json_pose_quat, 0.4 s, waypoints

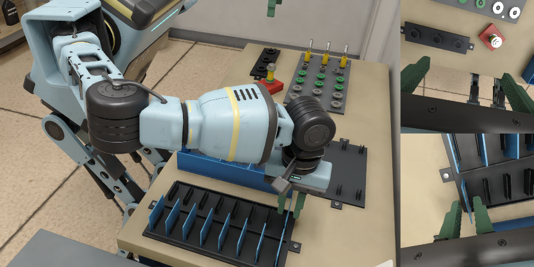R 595 -364 60, -1 0 -100, -100 1 1, 20. L 420 260 245, -1 0 -100, 0 -100 0, 110. Base. Camera 605 -908 631, -27 75 -60, 94 34 0
{"right": {"position": [0.595, -0.364, 0.060], "rotation": [0.003, 0.705, -0.710, -0.001], "gripper": 0.020}, "left": {"position": [0.420, 0.260, 0.245], "rotation": [0.001, -1.000, -0.001, 0.003], "gripper": 0.110}, "base": [0.000, 0.000, 0.000]}

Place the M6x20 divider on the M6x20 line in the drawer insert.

{"right": {"position": [0.595, -0.364, 0.048], "rotation": [0.002, 0.705, -0.709, -0.001]}, "left": {"position": [0.419, 0.260, 0.245]}}
